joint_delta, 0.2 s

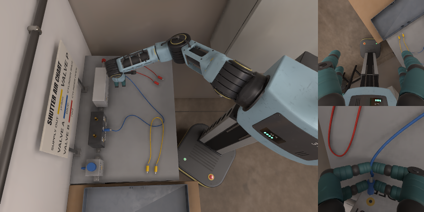R joints -45 48 40 70 47 -76 -76, 83 -710 891, -29 -18 -94, 74 58 -34, 0, tips 19 -5 107, 19 7 106, -19 11 106, -19 -12 106. L joints 131 11 -98 79 -50 98 -22, 411 -13 1366, 0 0 -100, 0 -100 0, 112, tips 19 66 131, 19 -66 131, -19 -66 131, -19 66 131. Torso joints 861. Base. Camera 444 -291 1847, -33 -15 -93, -56 83 6

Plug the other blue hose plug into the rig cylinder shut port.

R516508489481500504499500t500512489i500481482m500481482r500519483 L500499500499500500500500 B500500500
